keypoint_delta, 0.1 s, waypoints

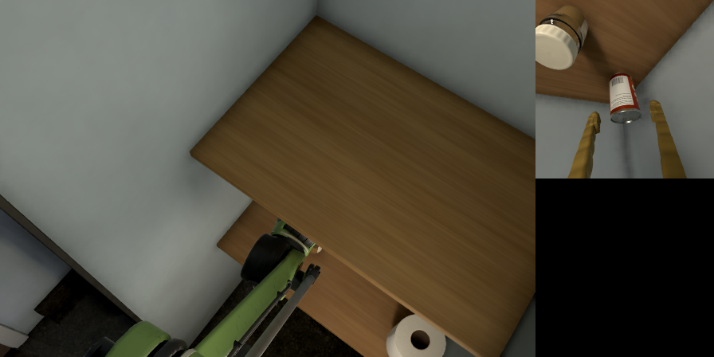R 59 1189 547, 0 73 68, -100 0 0, 92. Camera 1317, -1 90 43, 100 1 0

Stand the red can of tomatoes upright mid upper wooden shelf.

R499531538502508491502509493
